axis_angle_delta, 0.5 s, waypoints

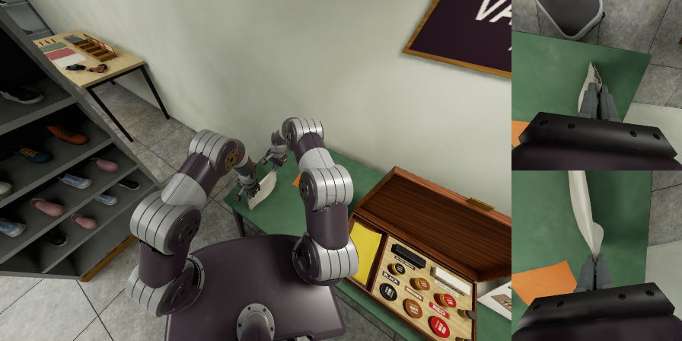R 535 -188 922, 2 1 -100, 73 69 1, 8. L 393 -33 922, 1 -1 -100, 73 68 0, 9. Base. Head -8 55. Camera 15 -11 1672, 57 -8 -82, -14 -99 0

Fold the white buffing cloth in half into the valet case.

right position: 0.1 0.1 4.5; rotation: 0.16 0.43 0.89 1.0; gripper: 0.5
left position: -0.2 -0.1 4.4; rotation: 0.03 0.28 0.96 1.5; gripper: 0.5
base: 0.0 0.0 0.0
